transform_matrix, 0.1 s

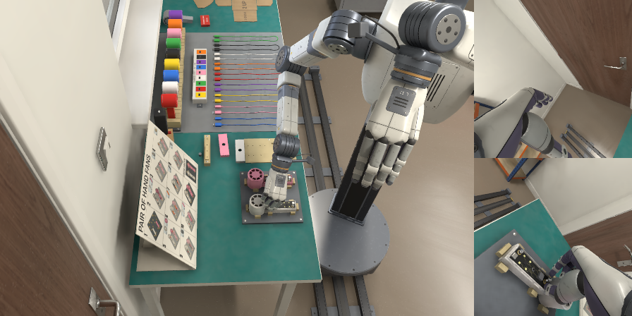R 353 -288 54, 18 -29 -94, 89 46 3, 5, tips 15 33 124, 15 61 125, 6 44 74, -10 40 66, -22 39 59. L 597 -68 758, 0 0 -100, -100 0 0, 96, tips 15 12 123, 21 -106 124, 4 -106 125, -13 -107 122, -28 -104 102. Base. Camera 1110 -102 1342, -55 -23 -80, -41 91 2
right matrix: -0.424 0.887 0.183 0.353 0.840 0.461 -0.287 -0.288 -0.339 0.032 -0.940 0.054; gripper: 0.005; thumb: 0.015 0.033 0.124; index: 0.015 0.061 0.125; middle: 0.006 0.044 0.074; ring: -0.010 0.040 0.066; little: -0.022 0.039 0.059
left matrix: 0.000 -1.000 0.000 0.597 -1.000 0.000 0.000 -0.068 0.000 0.000 -1.000 0.758; gripper: 0.096; thumb: 0.015 0.012 0.123; index: 0.021 -0.106 0.124; middle: 0.004 -0.106 0.125; ring: -0.013 -0.107 0.122; little: -0.028 -0.104 0.102
base: 0.000 0.000 0.000

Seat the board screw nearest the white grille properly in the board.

right matrix: -0.424 0.887 0.183 0.353 0.840 0.461 -0.287 -0.288 -0.339 0.032 -0.940 0.053; thumb: 0.015 0.032 0.124; ring: -0.010 0.040 0.065; little: -0.021 0.039 0.060
